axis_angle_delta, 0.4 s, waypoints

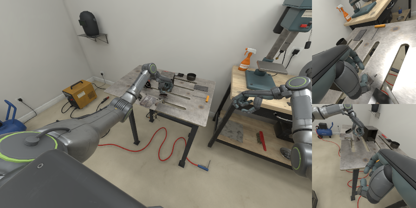R 768 -172 1028, -35 24 -91, 50 87 4, 6, tips 21 38 128, 21 74 129, 7 52 89, -12 48 79, -25 47 71. L 836 298 951, 0 -8 -100, -82 57 -4, 6, tips 21 -38 128, 21 -73 129, 8 -51 88, -12 -48 79, -26 -46 71. Head 26 42. Camera 134 38 1511, 66 33 -67, 44 -90 0

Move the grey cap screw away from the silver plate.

right position: 0.0 0.0 0.0; gripper: 0.6; thumb: 0.0 0.0 0.0; index: 0.0 0.0 0.0; middle: 0.0 0.0 0.0; ring: 0.0 0.0 0.0; little: 0.0 0.0 0.0
left position: -0.8 -1.3 -3.6; rotation: 0.52 -0.21 0.82 1.3; gripper: 0.6; thumb: 0.0 0.0 0.0; index: 0.0 0.0 0.0; middle: 0.0 0.0 0.0; ring: 0.0 0.0 0.0; little: 0.0 -0.1 -0.1
